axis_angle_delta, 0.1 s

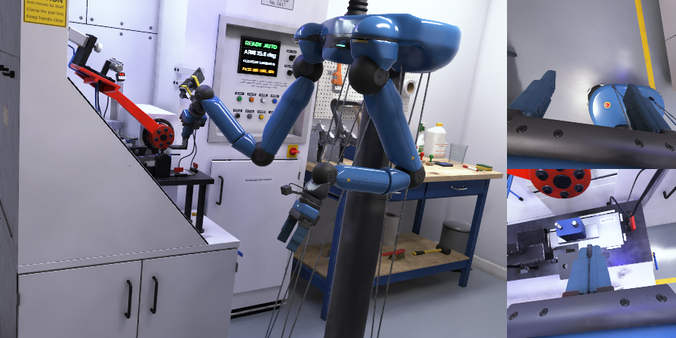R 457 -512 1138, 16 -56 -81, -97 -26 -1, 5. L 273 241 964, 42 6 -90, -12 -99 -12, 94. Base. Camera 823 1468 1457, -32 -92 -21, -95 30 11

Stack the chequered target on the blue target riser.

right position: 1.8 -1.8 -0.5; rotation: -0.52 -0.69 -0.51 3.0; gripper: 0.0
left position: -0.1 0.0 0.0
base: 0.0 0.0 0.0
